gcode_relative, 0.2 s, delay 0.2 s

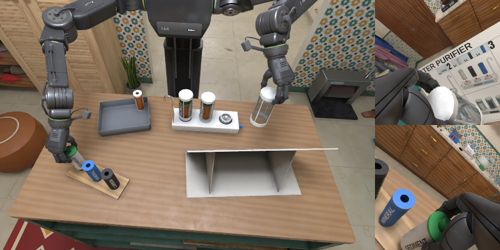R 687 -326 121, 0 0 -100, 99 -16 0, 31, tips 13 14 104, 20 58 106, 5 56 105, -8 33 53, -17 33 48. L 532 314 307, 0 0 -100, -89 -46 0, 49, tips 13 -8 105, 20 -70 105, 5 -70 105, -8 -36 47, -18 -35 43. Base. Camera 1012 85 775, -59 -3 -80, -6 100 2

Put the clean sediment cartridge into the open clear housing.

T1 G91 G1 X-20.6 Y43.3 Z26.1 A-0.1 B-0.2 C2.7 S15.1
T1 M100 (thumb) 0.5 3.4 -1.9
T1 M100 (index) -0.4 -0.7 -0.9
T1 M100 (ring) 0.1 -0.1 -1.1
T1 M100 (little) -0.7 0.0 -1.2
T2 G91 G1 X0.0 Y0.0 Z0.0 A0.0 B0.0 C0.0 S34.8
